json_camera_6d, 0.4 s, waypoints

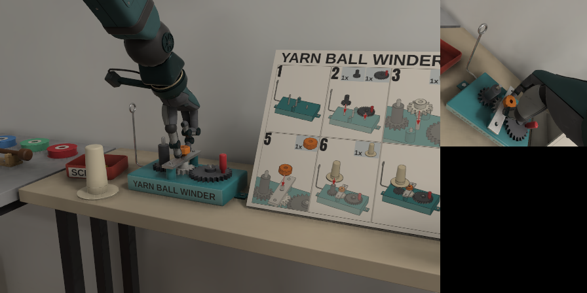R -73 3 874, 2 96 27, 44 -25 86, 13, tips 15 28 125, 15 68 125, 7 45 70. Base. Camera 1062, -2 -96 -27
{"arm": {"position": [-0.073, 0.003, 0.874], "rotation": [-0.898, -0.104, 0.428, 0.440, -0.252, 0.862], "gripper": 0.013, "thumb": [0.015, 0.028, 0.125], "index": [0.015, 0.068, 0.125], "middle": [0.007, 0.045, 0.070]}, "base": [0.000, 0.000, 0.000]}

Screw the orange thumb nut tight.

{"arm": {"position": [-0.073, 0.003, 0.874], "rotation": [-0.898, -0.105, 0.428, 0.440, -0.252, 0.862], "gripper": 0.015, "thumb": [0.001, 0.028, 0.125], "index": [0.028, 0.068, 0.125], "middle": [0.007, 0.045, 0.069]}, "base": [0.000, 0.000, 0.000]}
